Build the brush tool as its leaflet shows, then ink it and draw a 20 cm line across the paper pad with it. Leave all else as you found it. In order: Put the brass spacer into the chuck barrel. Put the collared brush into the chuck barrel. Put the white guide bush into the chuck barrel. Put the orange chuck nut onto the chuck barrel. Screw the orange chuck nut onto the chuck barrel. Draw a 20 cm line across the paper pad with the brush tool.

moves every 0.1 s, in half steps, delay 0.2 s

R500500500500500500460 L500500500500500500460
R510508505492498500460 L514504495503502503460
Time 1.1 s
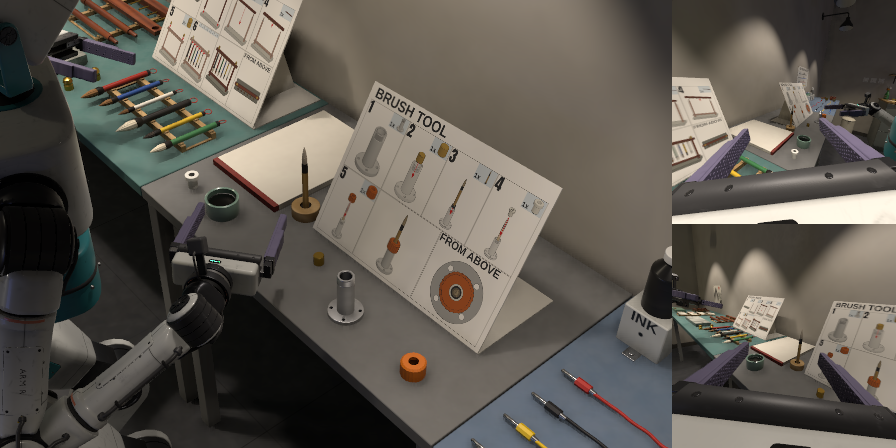C539 R461731540516507599599505484128e391757439 L390718637593507465467476409128e304743596

R522520509480494499460 L534510487507506505460
R540536517466490501500 L559516478511510509500
R560550524452486501460 L581522469514512512500
R573558523442484499460e680476524 L592526467516514515460
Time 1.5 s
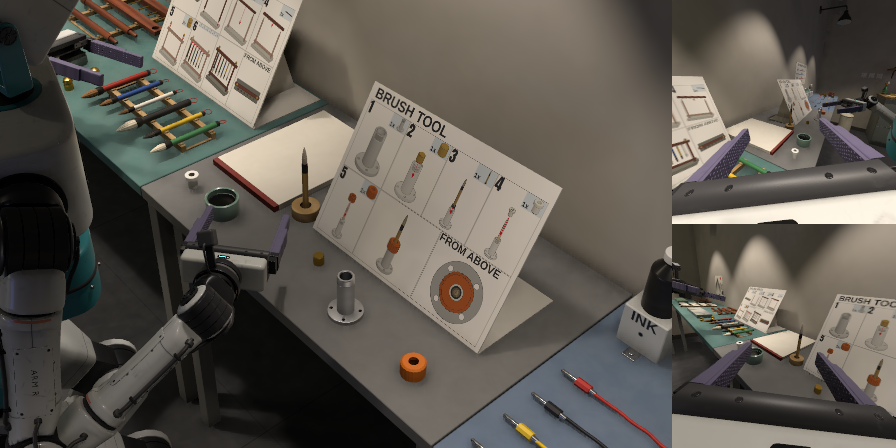C539 R466736542511521597599503488096e406758438 L397720635591512461463479409107e305743600

R578562520436484499468e666468562 L595526467516516515460
R576558520436486499500e647454577 L595526464516516515478
R571550518442486499500e629442572 L594528460518514516500
R559540511452488498500e601440554 L594530457518514516500
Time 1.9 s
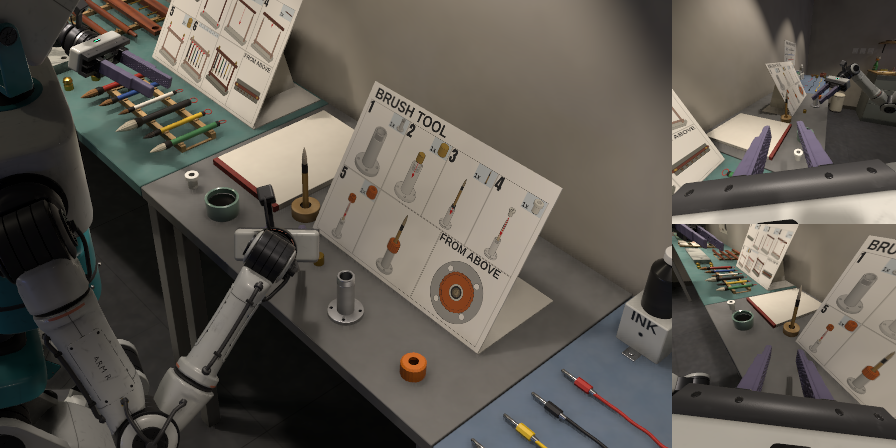C539 R482749548500563578600500501046e442751449 L418726627583527452454486412045e311739614

R541526506466492499500e568450535 L594528457518516513500
R524514505480496499500e536468521 L588528457519514515500
Re512488510 L581528458519512515500e572452572
R503500500499500499500 L575526461519512515500e584464559
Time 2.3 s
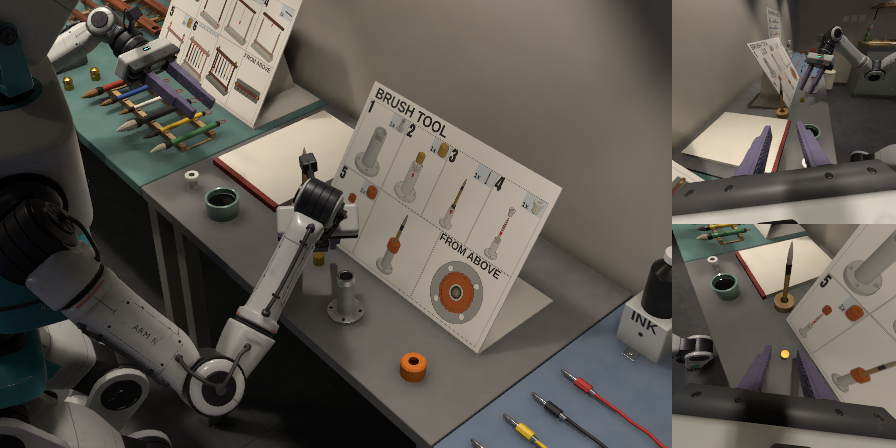C539 R492756550495582558600500508046e458740459 L439732617572544447445491417045e323730633

R500500500 L571526462521510516500e599488537
L569526463521510516500e616514513
L574526456521512516500e630518500
L580530448522514518500
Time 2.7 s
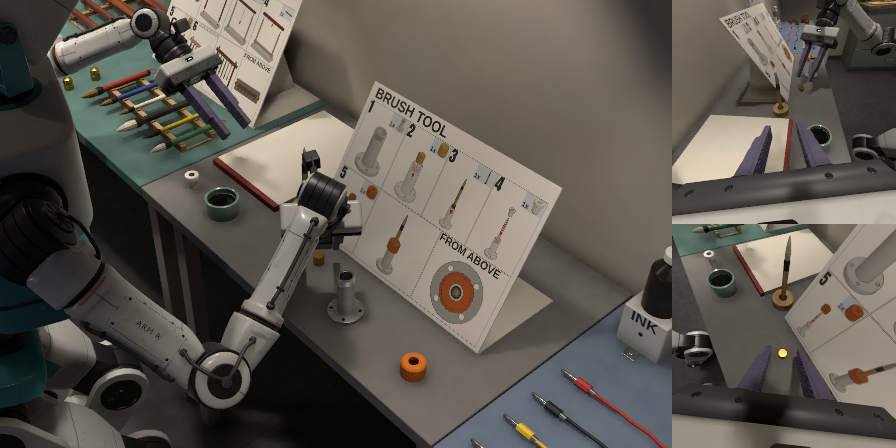C539 R492756550496582557600500508046e458740459 L455738609561561449438496422045e345727642

L580530445523514519500
L577528448523514517500
L563522456521512514500
L545516466515508511500
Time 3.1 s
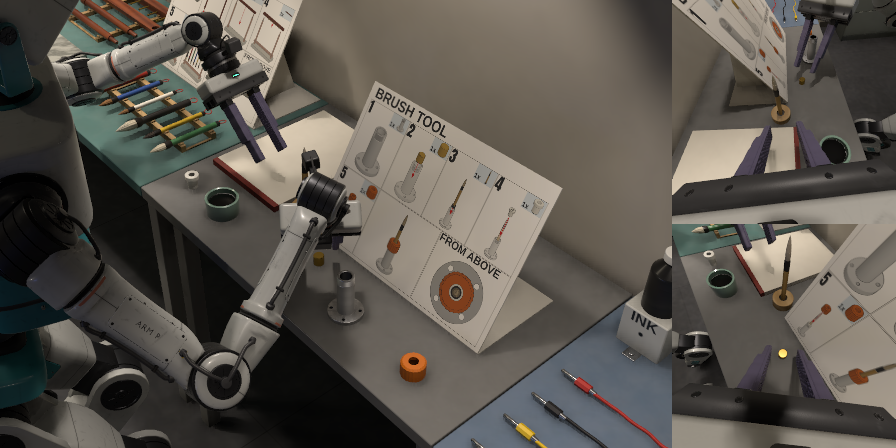C539 R492756550496582557600500508046e458740459 L472745597545577454429499429045e375727638

L526510481508504506500
hold
hold
hold
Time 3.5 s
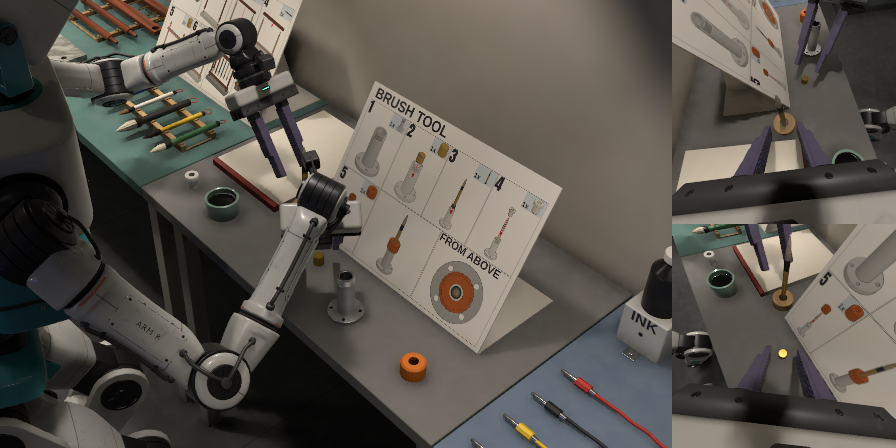C539 R492756550496582557600500508046e458740459 L479747593539582458426500432045e386724634

hold
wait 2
R500510508 L510512491
R499522517 L519524482
R498530515 L522526477
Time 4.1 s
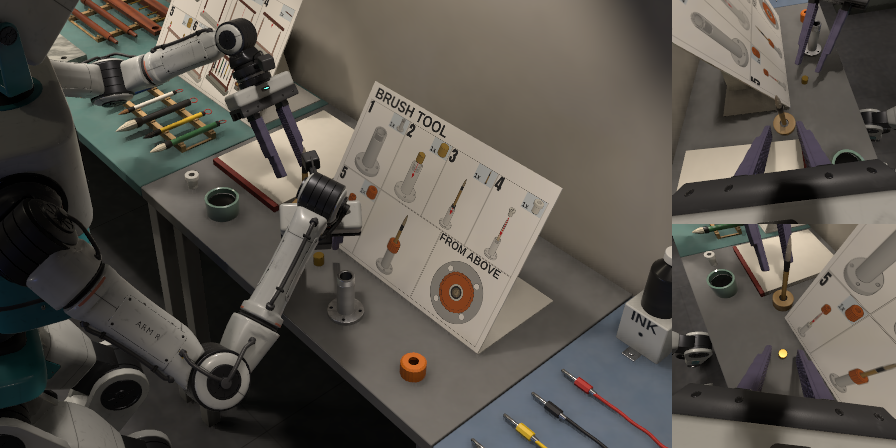C539 R492756550496582557600500508046e458740459 L479748593539582458427500432045e387725634

R498530513 L522522477
R498528507 L521520478
R500524503 L518518481
R500514500
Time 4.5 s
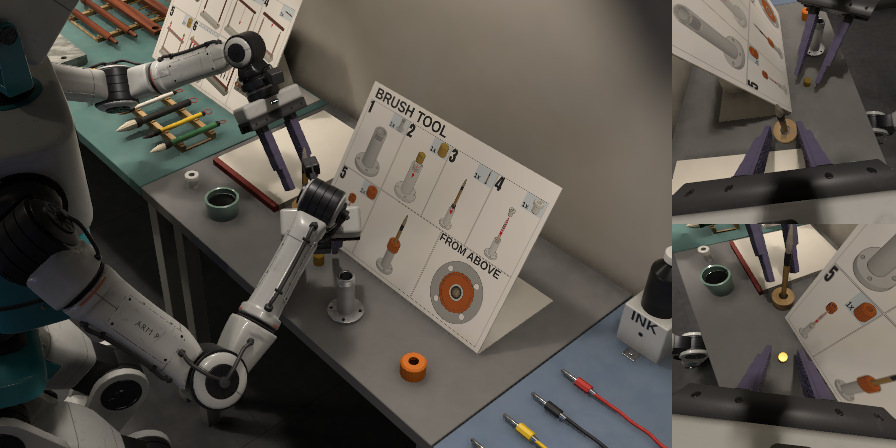C539 R491762553495582557600500508046e456742460 L484753588539582458426500432045e391727630

L503502497
R500500500 L500500500
R500500500500500500460 L500500500500500500460
R500500500500500500460 L500500500500500500460
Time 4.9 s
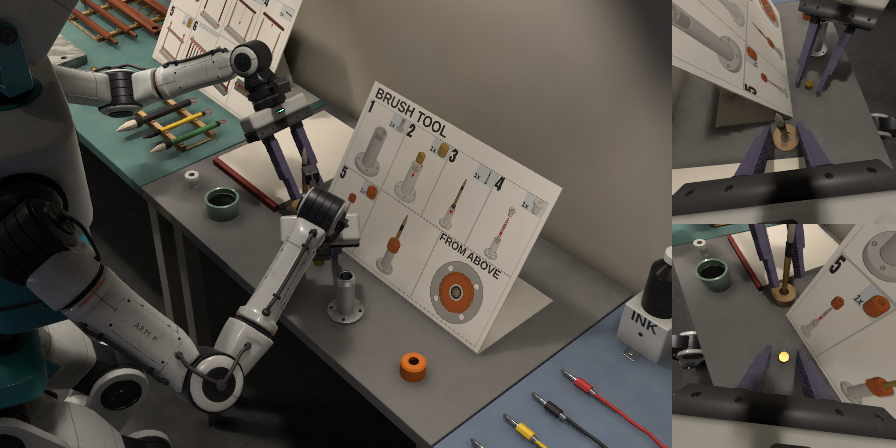C539 R491765553495582557600500508046e455743460 L486755586539582458427500432045e391727629

R500500500500500500460 L500500500500500500460
hold
R500500500500500500460 L500500500500500500460
R500500500500500500478 L500500500500500500480
hold
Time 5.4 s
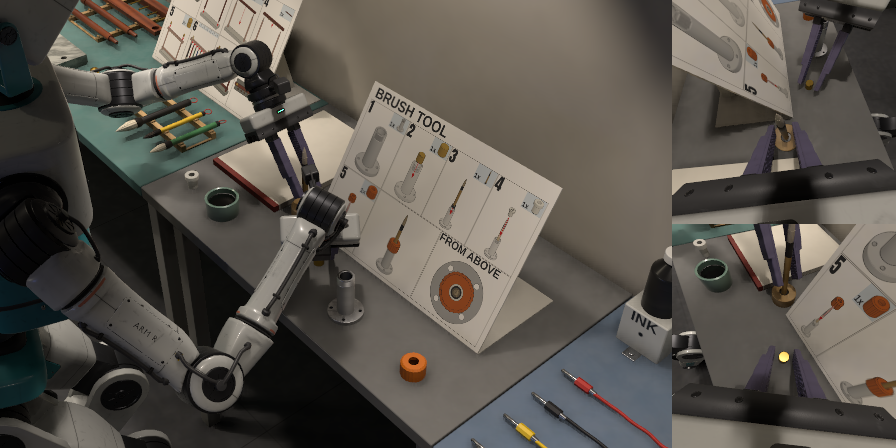C539 R491765553495582557600500508019e455743460 L486755586539582458427500432011e391727629

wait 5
R500480500 L500480500
R502460496 L500462500
R505450482500502500500 L502450496
R510448464500506500500 L503448486500502500500
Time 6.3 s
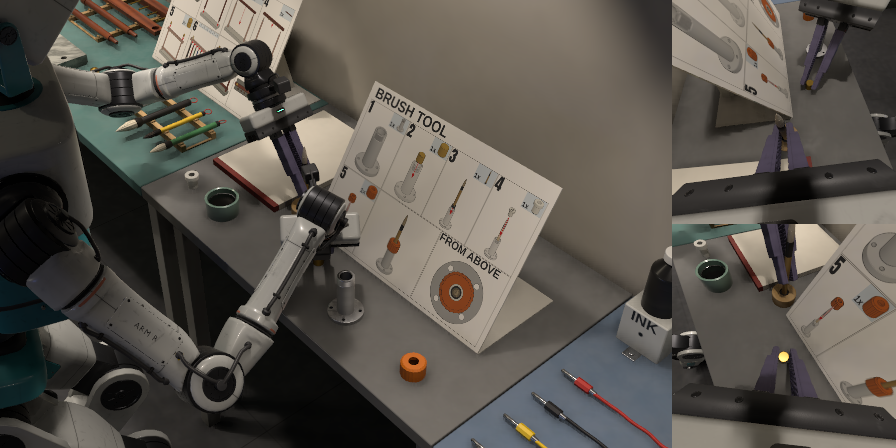C539 R491762553496582557600500508019e457742460 L486752586539582458427500432010e393726629

R516444444501508501500 L507454458500508500500
R520442430501510501500 L514468430500514500500
R523442424500512500500 L519474414500516500500
R523444424499512501500 L518474410500518500500
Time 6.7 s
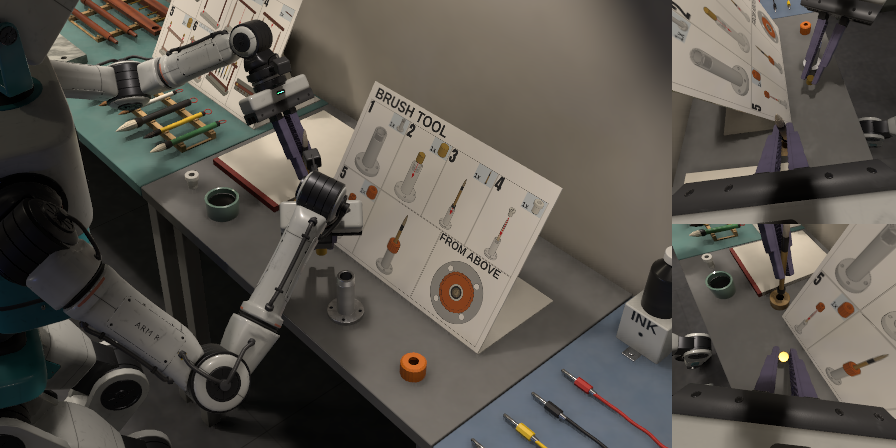C539 R494750543498582558600500503019e459738454 L487742579537582456424500435010e400722626

R521456426499510501500 L518474407499518499500
R520472430500508500500e501474442 L519474409499518499500
R517494436500506500500e491474432 L516476414500516500500
R515510440e483486443 L516476423500514500500
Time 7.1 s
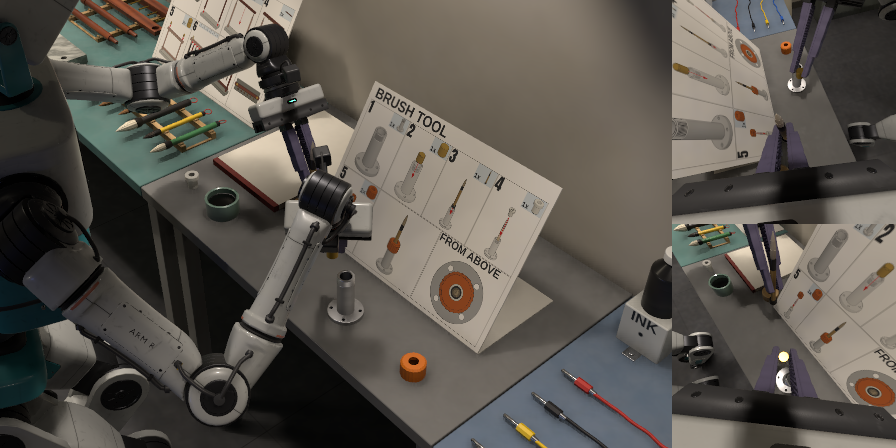C539 R499739527503582558600500495019e460733443 L492736559531582451416500446010e412717615

R513516452 L512482442499512499500
R510514466 L509490462499508499500
R504508483 L502496482
L500498494
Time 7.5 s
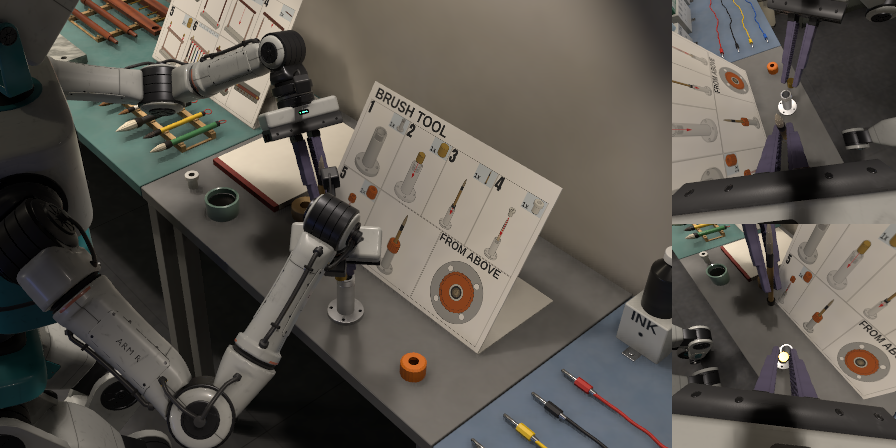C539 R503741515504582558600500493019e457731434 L495732544525582449410500456010e419712607

R500500500
hold
hold
hold
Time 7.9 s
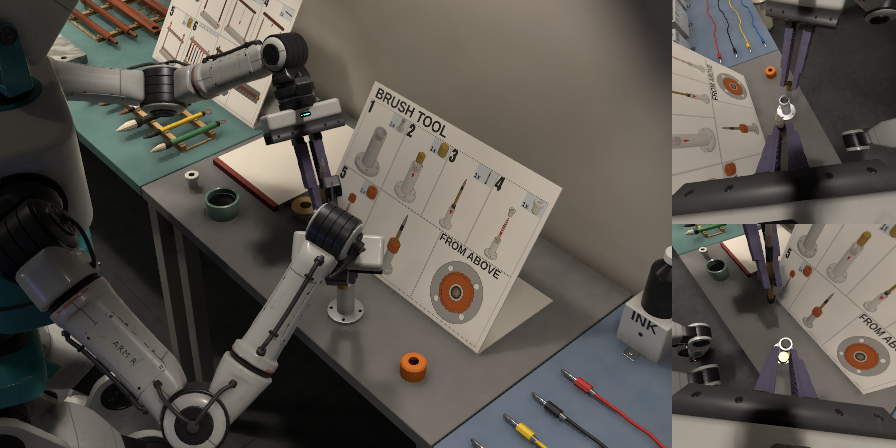C539 R503742514504582557600500493019e457731433 L495731542525582448410500456010e419712607

hold
R503500521
R507502540
R507506540
R505508528
R502504517
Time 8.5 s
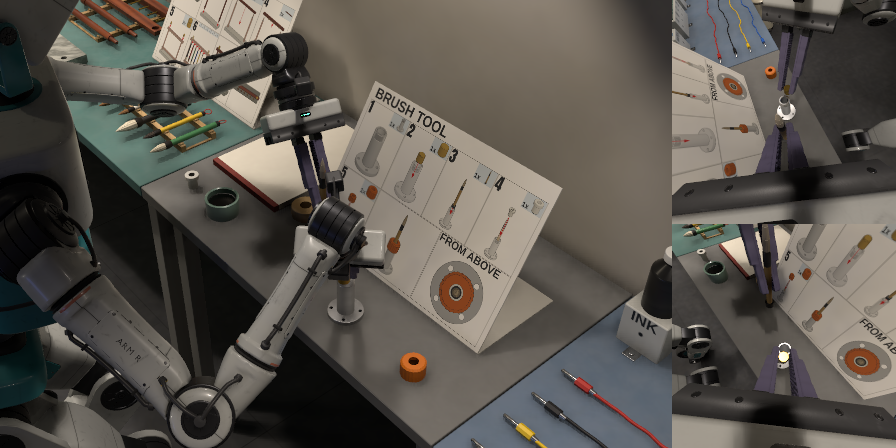C539 R504742519504582557600500493019e459732438 L495731542525582448410500456010e419712607

hold
R500500500
hold
hold
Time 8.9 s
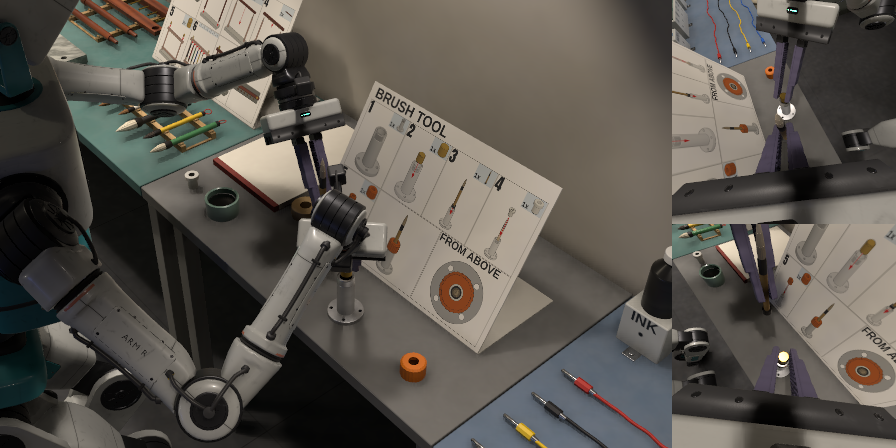C539 R504743522504582558600500493019e459732440 L495731542525582448410500456010e419712607

R500504500
R499506499
R499508499
R500506500
R500506500
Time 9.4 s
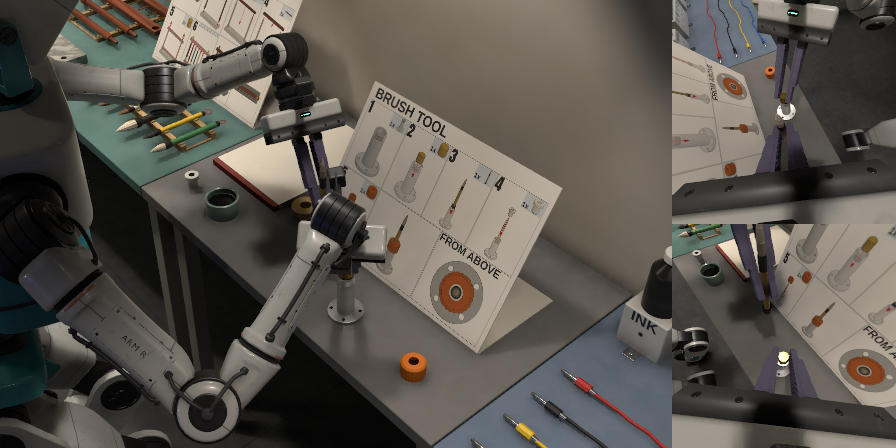C539 R504744522504582557600500493019e459732439 L495731542525582448410500456010e419712607

R500508500
hold
hold
hold
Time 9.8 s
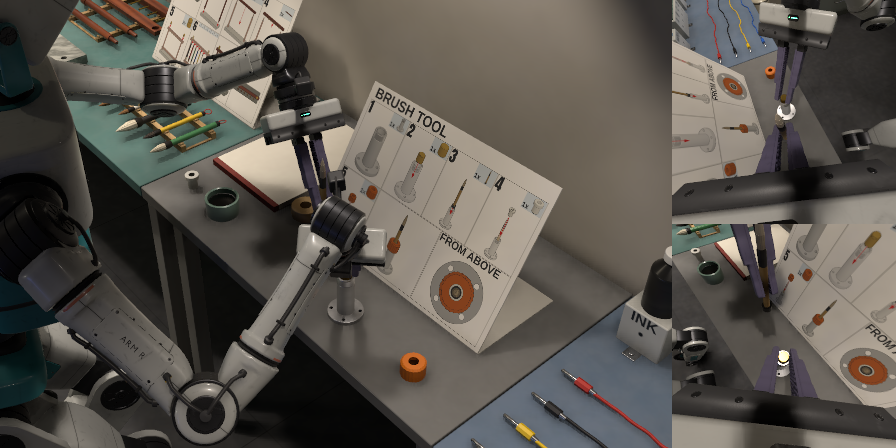C539 R504746522504582557600500493019e458733439 L495731542525582448410500456010e419712607

R500500500499500499512
hold
hold
hold
hold
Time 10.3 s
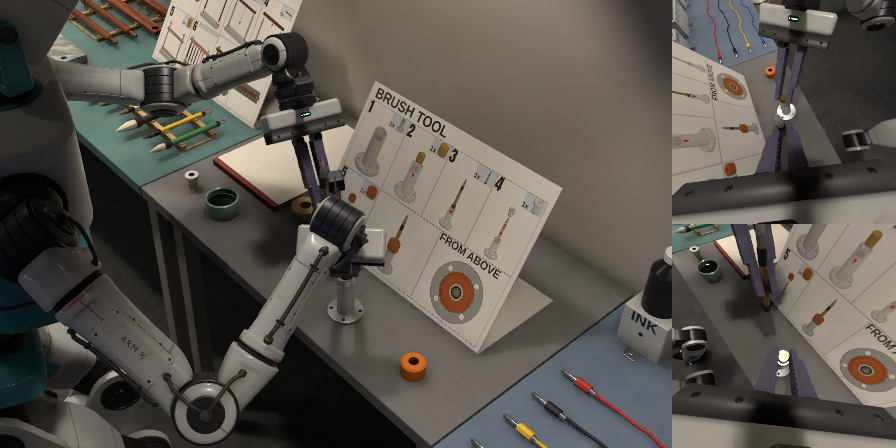C539 R504746522505582557600499493019e458733439 L495731542525582448410500456010e419712607

hold
R499490496500500500514 L505500493
R499474487 L514500479
R507472472494494500500 L521502464
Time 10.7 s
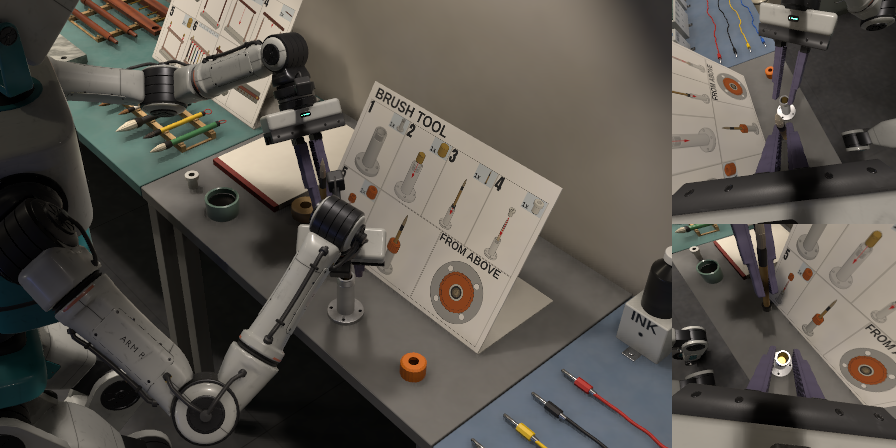C539 R504745522505582557600499493041e458733439 L495731542525582448410500456010e419712606

R523488454483486499500e526454484 L527502453
R538510441472476496525e534430474 L527502453
R552530430465470494500e535430484 L521502464
R560542426461468493500e534436499 L514502479
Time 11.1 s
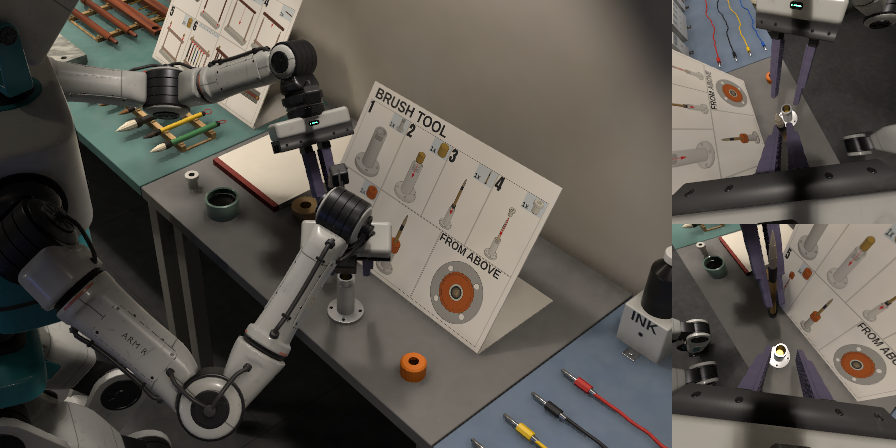C539 R508742514502587550600498500055e464723436 L500732534525582448410500456010e423709598

R562544426459468491500e532448514
R561542427459468491500e528454518
R556538434463470493500e523462522
R549530444469476493500e516480523
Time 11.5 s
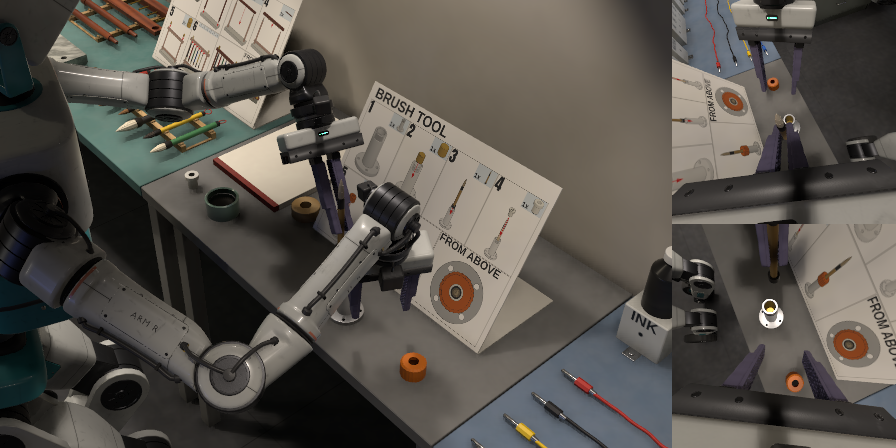C539 R521751498497598522596497526070e471710438 L503732530525582448410500456010e424708596

R536522462478482493500e511490517
R521514478486488497500
R509504492494496497500
hold
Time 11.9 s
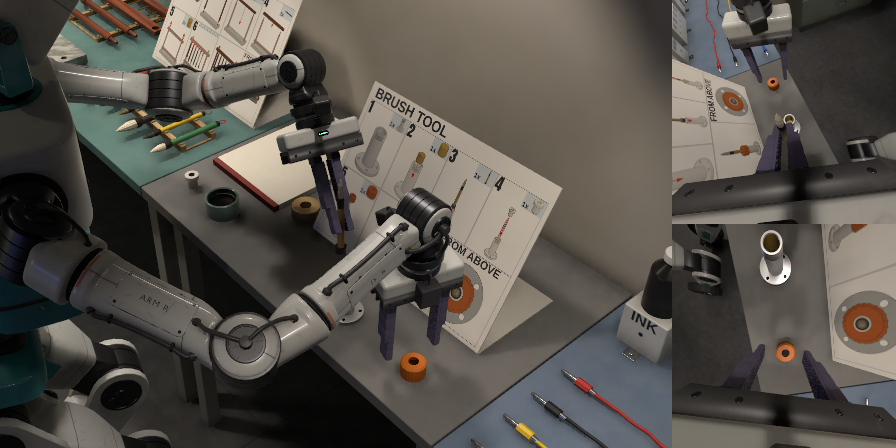C539 R530757487499600501590500543070e474707442 L503732530525582448410500456010e424708596

hold
hold
hold
hold
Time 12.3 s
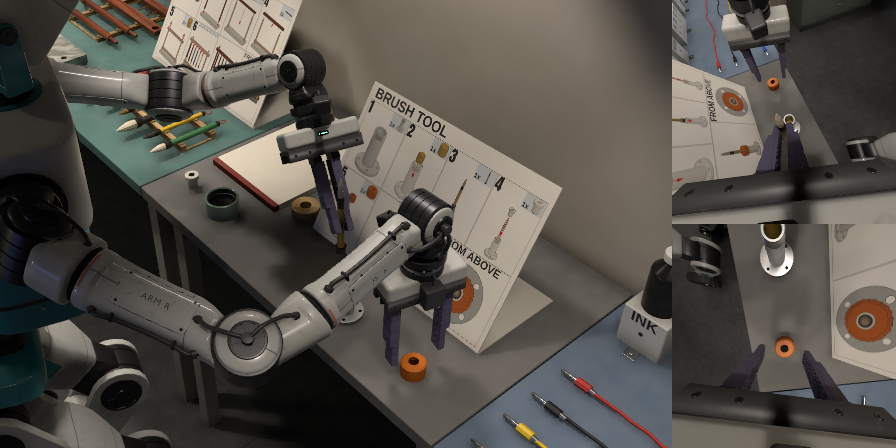C539 R531757487500600500590500544070e474707442 L503732530525582448410500456010e424708596

hold
L504500483
L507502466
L509502454503500500500e511480471
L509504454
L506508465500500500500
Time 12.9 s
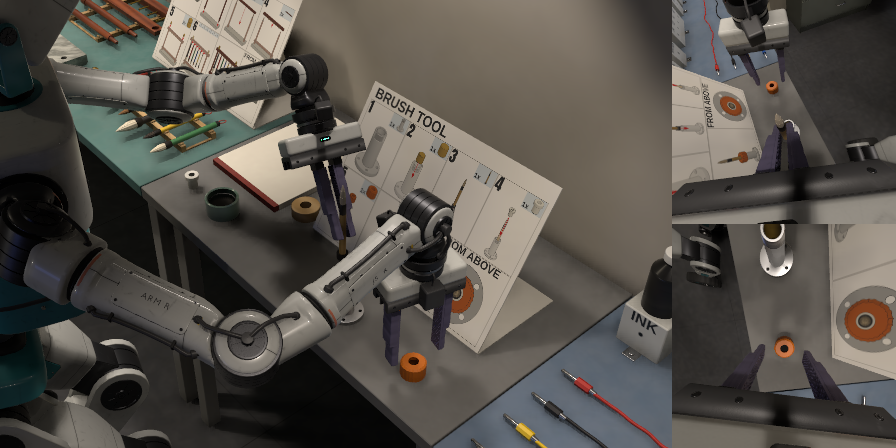C539 R531757487500600500590500544070e473707442 L504733523525582449410500456010e426706591

L504512480
L503508492
L500502497
hold
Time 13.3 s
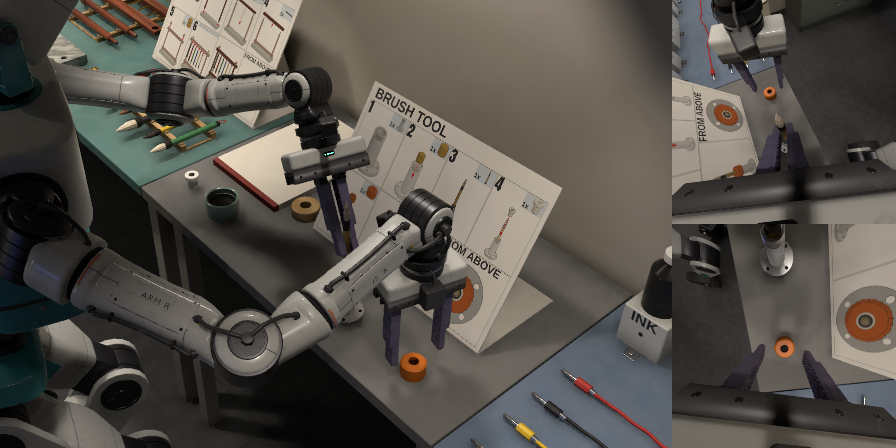C539 R531757487500600500590500544070e473707442 L505734518525582449410500456010e427705587

hold
hold
L500504500
L500508500
L500510500
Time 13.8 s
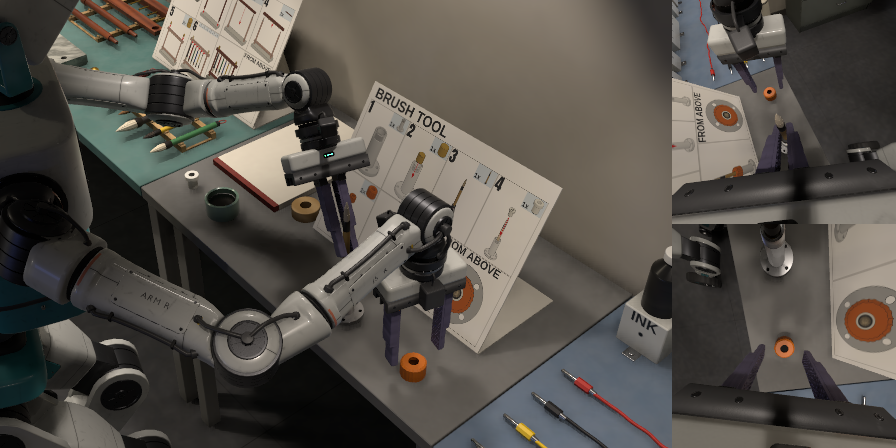C539 R531757487500600500590500544070e473707442 L505734518525582449410500456010e427705587

L500510500
L500510500
L500510500
L500510500
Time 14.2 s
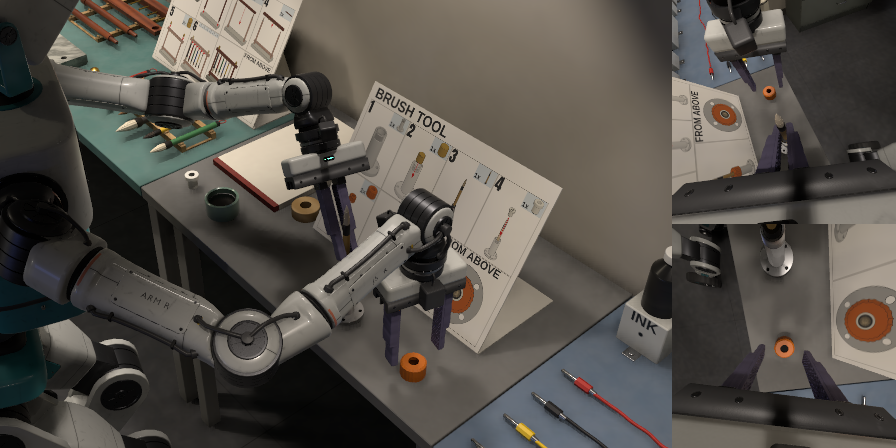C539 R531757487500600500590500544070e473707442 L505737518525582449410500456010e426707587

L500510500
L500510500
L500510500
L500510500
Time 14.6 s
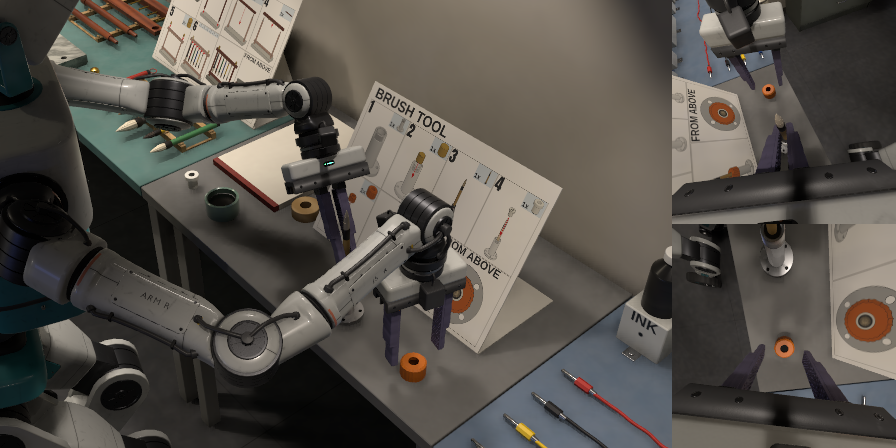C539 R531757487500600500590500544070e473707442 L505739518525582449410500456010e426708587

L500510500
L500510500
L500510500
L500510500
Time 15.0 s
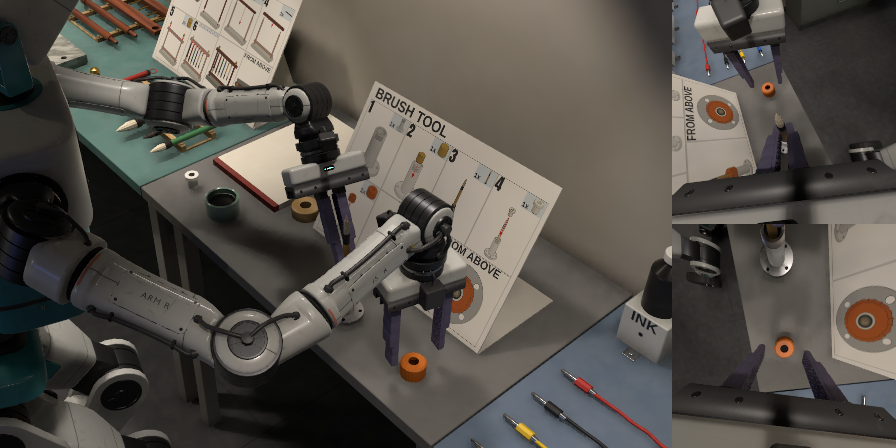C539 R531757487500600500590500544070e473707442 L505742518525582449410500456010e426709587

L500510500
hold
hold
hold
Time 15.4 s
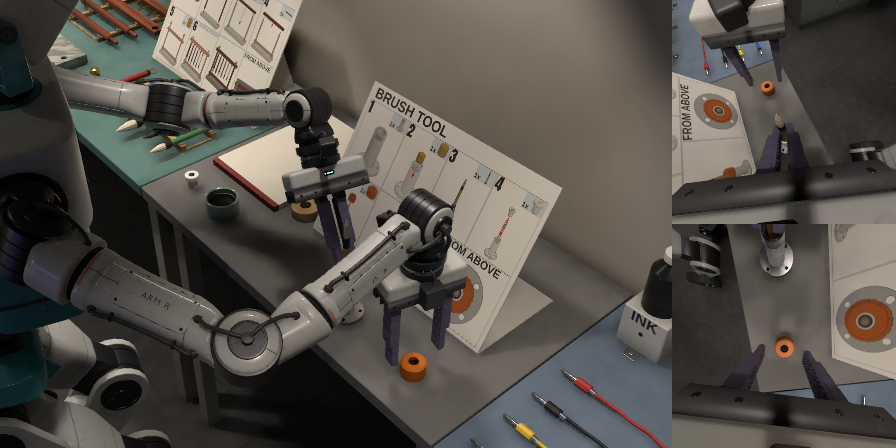C539 R531757487500600500590500544070e473707442 L505743518525582449410500456010e425710587

L500500500500500500512
hold
hold
hold
hold
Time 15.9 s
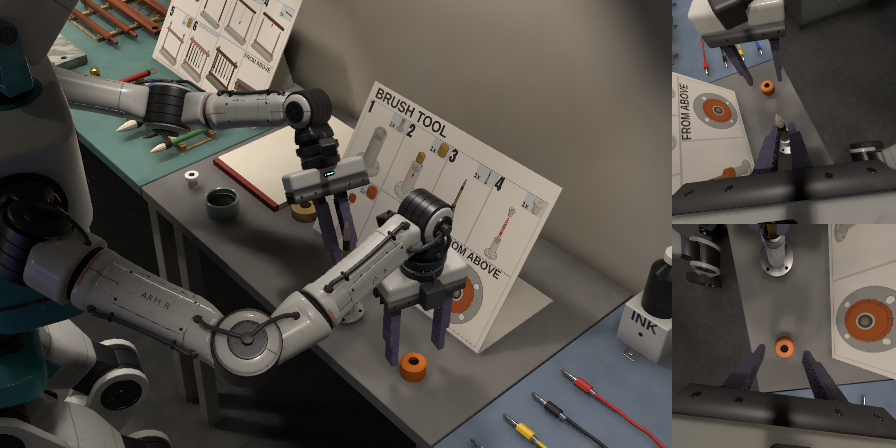C539 R531757487500600500590500544070e473707442 L505743518525582449410500456022e425710587

hold
R500512500 L495494510500500500523
R500530503 L488484528
R498540504 L478478544
R500538503 L472474555
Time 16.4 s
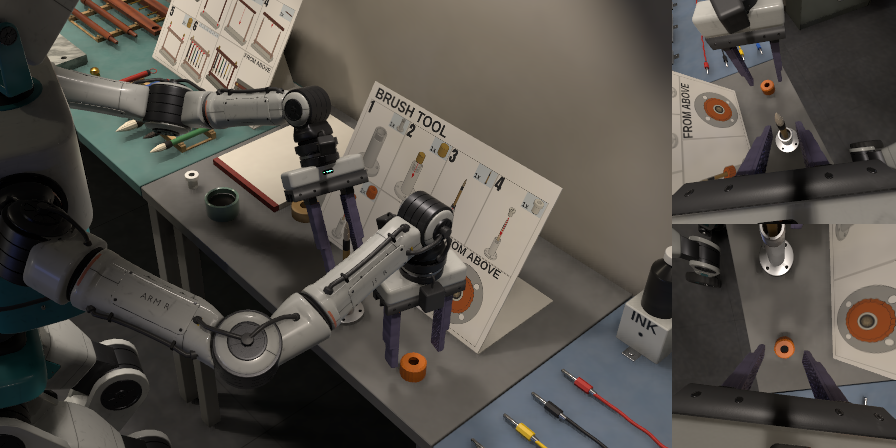C539 R531760487500600500590500544070e473708442 L504742521525582449410500456045e425711590

R500528500500500500460 L461480564500498500510
R500512500500500500460 L446496571499494501500
R500502500500500500460 L436510575499490501500e449540580
R500500500 L432514576499490501500
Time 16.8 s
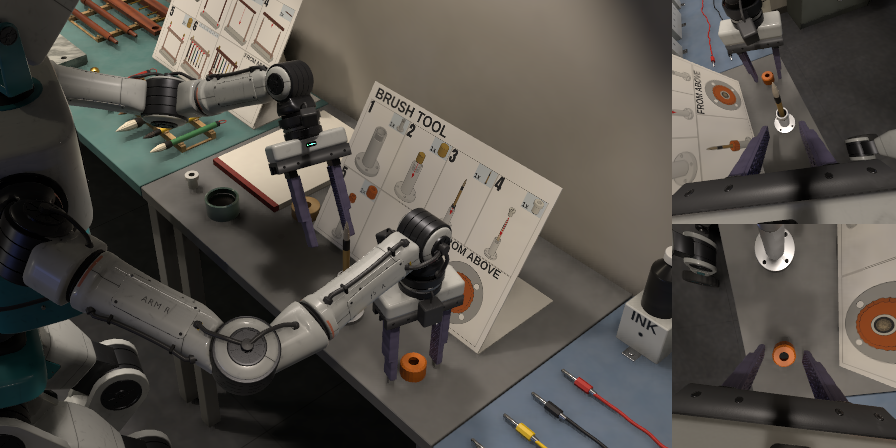C539 R531766487500600500590500544070e472711442 L495738535527582449411500454055e419716603

R500500500500500500460 L429516576499490501500
R500500500500500500490 L430516578499490501500
R500500500500500500490 L430516578499490501500
R500500500500500500490 L430516578499490501500
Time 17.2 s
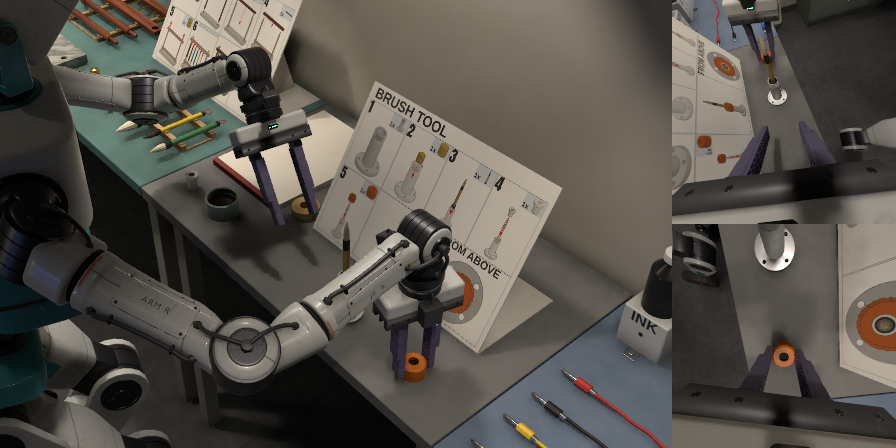C539 R531766487500600500590500544041e472711442 L479741552532581451416500446055e403725620

L429516576499490501500
L429516576499490501500
L430516578500488503500e403500554
L430516578501486501500
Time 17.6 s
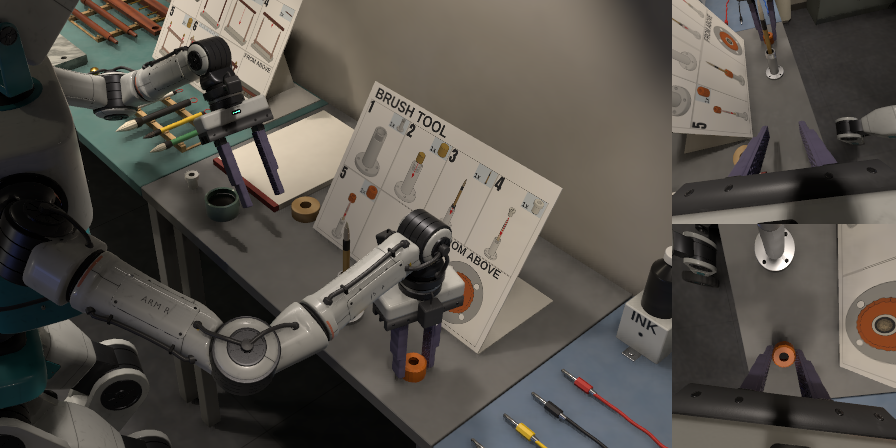C539 R531766487500600500590500544041e472711442 L463744569536580453420500439055e383730632

L432516576501486501500
L429516576500486503500
L429516576500486503500
L429518576501486501500
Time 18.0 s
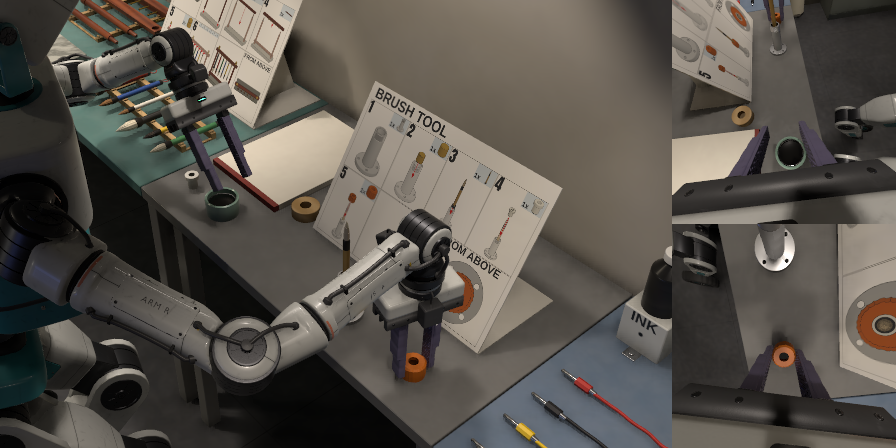C539 R531766487500600500590500544041e472711442 L445748588541581458429500430055e358727642

L435518571501486501500
L444514563501488501500
L450512555501490501500e412402511
L460510542501492501500e436400507
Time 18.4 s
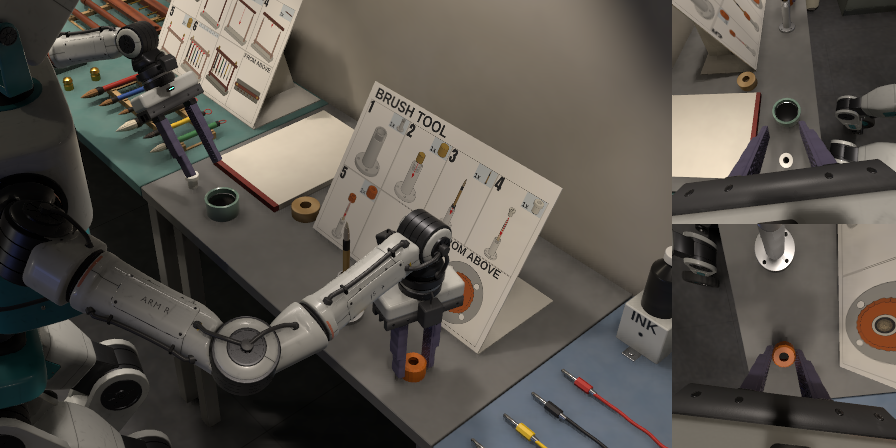C539 R531766487500600500590500544041e472711442 L433751602545581463436500423055e332713646

L470506530501494501500e459444497
L481504518
hold
L500502503501500501500
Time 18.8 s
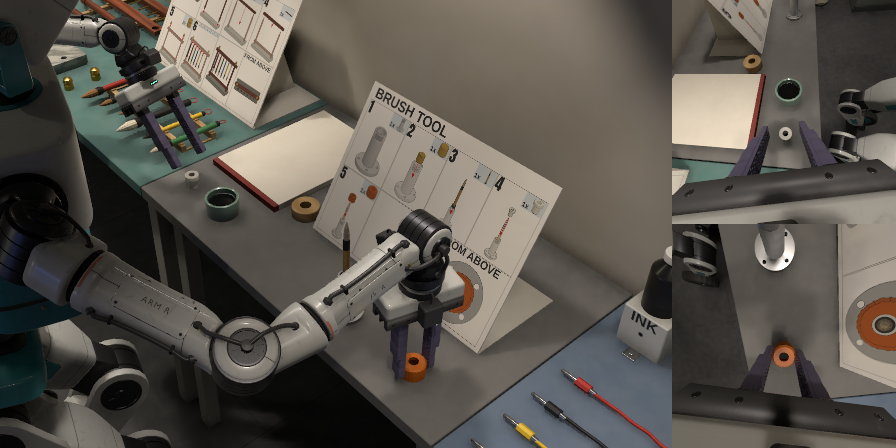C539 R531766487500600500590500544041e472711442 L426752609546582465439500421055e321701646

hold
L500500500
hold
hold
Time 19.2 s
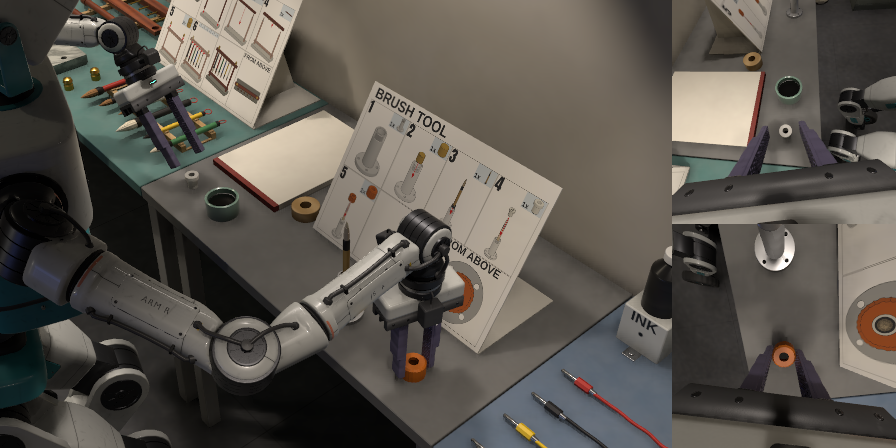C539 R531766487500600500590500544041e472711442 L426753609546582466439500421055e321701646

L506512495
L510522491e511498506
L510528493e509532498
L507532493e507544493
L504530496e505530493
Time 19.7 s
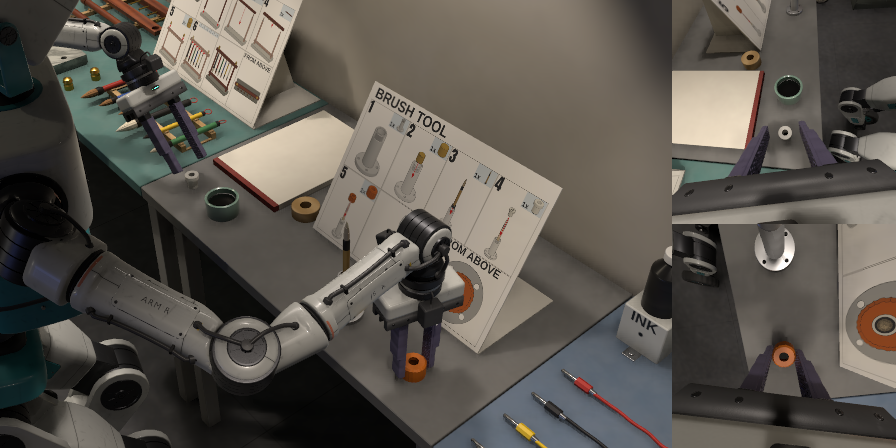C539 R531766487500600500590500544041e472711442 L427757608546582466439501421055e323702646

L501522499e502516496
L500512500e499506499
hold
hold
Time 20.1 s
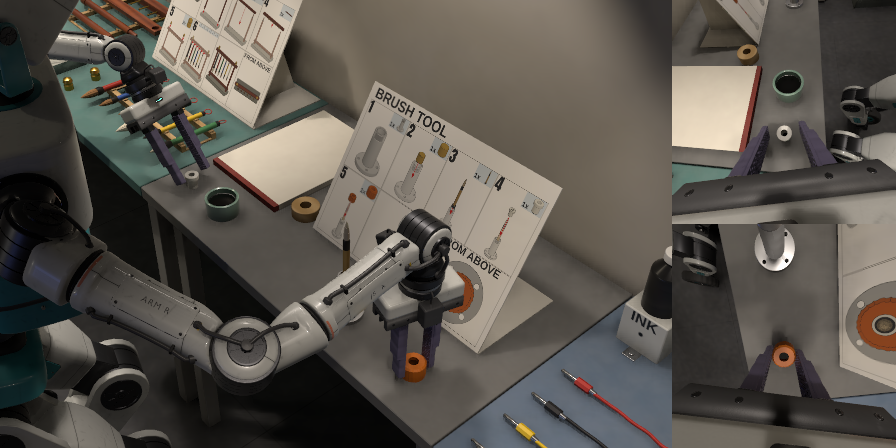C539 R531766487500600500590500544041e472711442 L428762607546582465439500421055e324707645

L500500500500500500460
L500500500499500501460
L500500500499500501460
hold
L500500500500500500460
